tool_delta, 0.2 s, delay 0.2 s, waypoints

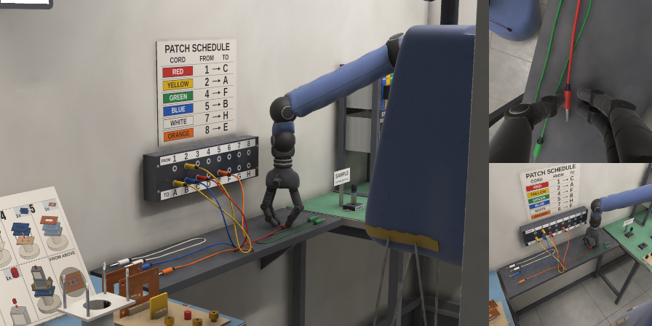R 124 637 2413, 0 100 0, -93 0 37, 19, tips 0 -21 177, 15 21 178, -15 21 178. Base. Camera 1481, 0 18 98, 100 0 0

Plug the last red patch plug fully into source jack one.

R501502502499500501501t500499499i500500500m500500500 B500500501
